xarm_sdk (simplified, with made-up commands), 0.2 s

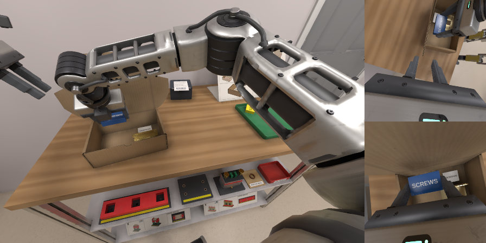R 528 52 958, 48 -3 -88, -6 -100 0, 74. L 583 209 1063, -2 -45 -89, -100 6 -1, 34. Base. Head -22 40. Camera 119 -32 1233, 71 -29 -64, -38 -93 0
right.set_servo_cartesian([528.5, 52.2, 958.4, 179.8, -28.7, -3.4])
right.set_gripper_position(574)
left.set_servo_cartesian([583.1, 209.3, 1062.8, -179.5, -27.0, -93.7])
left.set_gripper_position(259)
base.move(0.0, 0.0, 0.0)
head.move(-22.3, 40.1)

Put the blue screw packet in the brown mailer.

right.set_servo_cartesian([530.2, 64.4, 958.4, 180.0, -29.1, -3.3])
right.set_gripper_position(498)
left.set_servo_cartesian([583.0, 209.2, 1063.1, -179.5, -27.0, -93.7])
head.move(-22.2, 40.1)
